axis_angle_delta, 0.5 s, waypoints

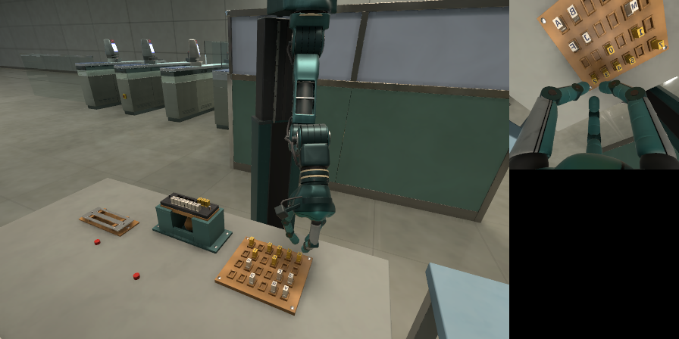R 542 -224 77, -5 -5 -100, -97 24 4, 19, tips 0 -18 153, 15 9 153, -15 9 153. Base. Camera 938 -493 486, -85 30 -43, 33 94 2

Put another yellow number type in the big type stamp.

position: -0.1 -0.1 -3.5; rotation: 0.32 -0.92 0.22 0.1; gripper: 1.9; thumb: 0.0 -0.1 0.0; index: 0.0 0.0 0.0; middle: 0.0 0.0 0.0
base: 0.0 0.0 0.0
